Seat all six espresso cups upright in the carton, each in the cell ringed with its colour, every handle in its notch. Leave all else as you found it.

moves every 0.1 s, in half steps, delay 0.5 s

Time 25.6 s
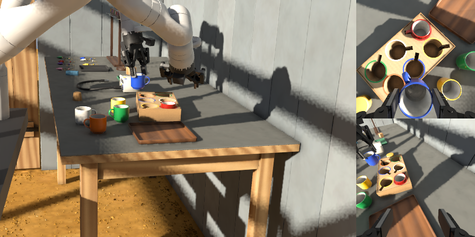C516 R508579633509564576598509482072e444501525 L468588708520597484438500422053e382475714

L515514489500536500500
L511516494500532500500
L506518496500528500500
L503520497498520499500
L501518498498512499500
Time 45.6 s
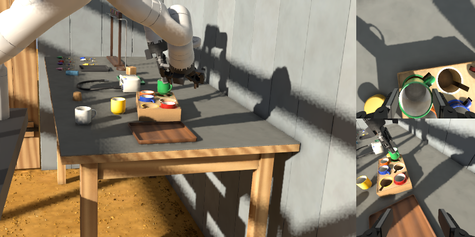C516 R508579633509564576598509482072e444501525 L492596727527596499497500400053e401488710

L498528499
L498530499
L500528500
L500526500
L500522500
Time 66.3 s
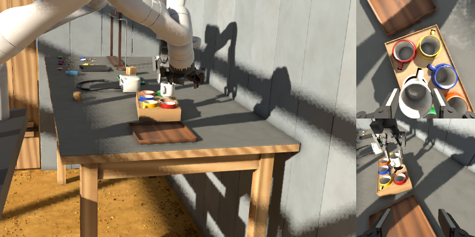C516 R508579633509564576598509482072e444501525 L495594705493597475403500525054e421519731

L502518501
L502522501
L500528500500502500500
L500530500
L500528500
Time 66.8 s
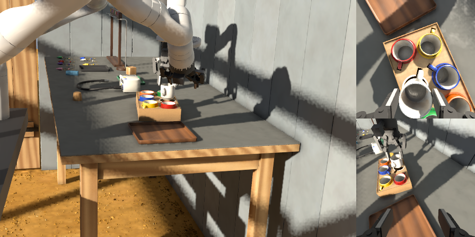C516 R508579633509564576598509482072e444501525 L494596705493597475403500525054e421519732

L500524500
L500520500
L500516500
hold
hold
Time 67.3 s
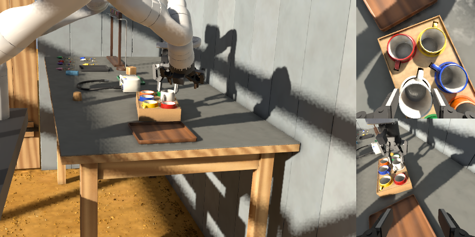C516 R508579633509564576598509482072e444501525 L495603705493597475403500526054e422521733

hold
hold
L498502499500500500525
hold
hold
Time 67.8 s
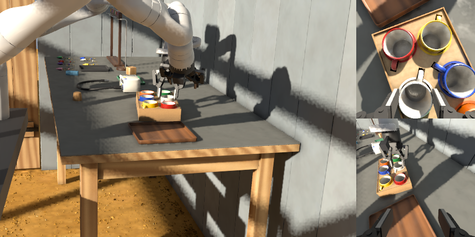C516 R508579633509564576598509482072e444501525 L495607705493597475403500526054e422522734

L500502500
hold
hold
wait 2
L500488500
L500466500
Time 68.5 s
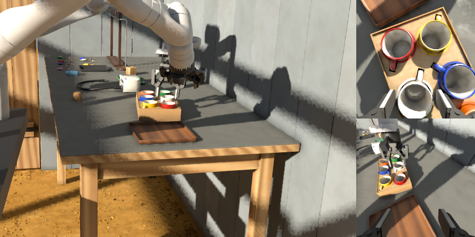C516 R508579633509564576598509482072e444501525 L494608705493597475403500526072e422522734

L494442510
L480426526
L465426548
L453436561
L451450562
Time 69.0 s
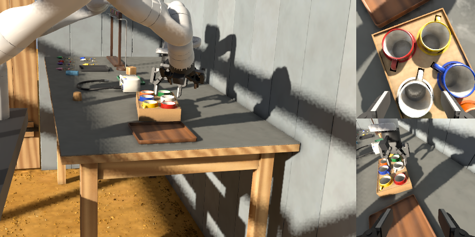C516 R508579633509564576598509482072e444501525 L494606705493597475403500526079e422522734

L453456561
L460464550
L469474539
L482486523
L494492510
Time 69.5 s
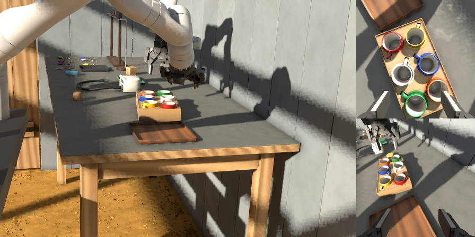C516 R508579633509564576598509482072e444501525 L486588716494597475403500526079e414510739

hold
hold
hold
hold
hold
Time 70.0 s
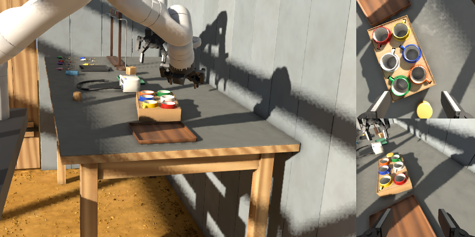C516 R508579633509564576598509482072e444501525 L478580727494597475403500526079e405502746

hold
hold
hold
hold
hold
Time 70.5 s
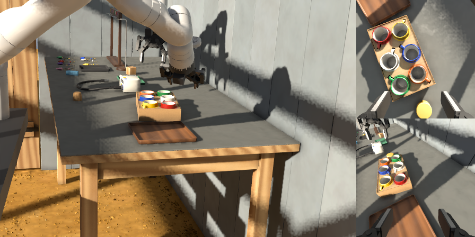C516 R508579633509564576598509482072e444501525 L478580727493597475403500526079e405502746

hold
hold
hold
hold
hold
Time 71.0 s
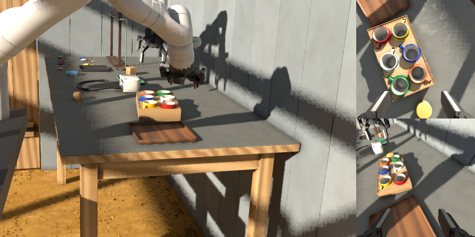C516 R508579633509564576598509482072e444501525 L478580727493597475403500526079e405502746

done
